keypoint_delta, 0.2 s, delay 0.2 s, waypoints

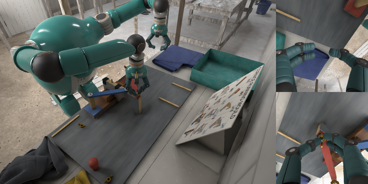R -12 532 587, 0 100 0, -100 0 -5, 7, tips 0 -10 142, 12 10 144, -12 18 147. L 104 482 889, -1 100 -1, -96 -1 28, 28, tips 0 24 129, 12 -22 131, -12 -22 131. Base. Camera 686, -1 67 74, 100 2 0

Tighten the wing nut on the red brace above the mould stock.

R501498501517500498482500500t500486504i500509502m500505500 L500500500496500501505500499t500499500i500500499m500501499 B500500500
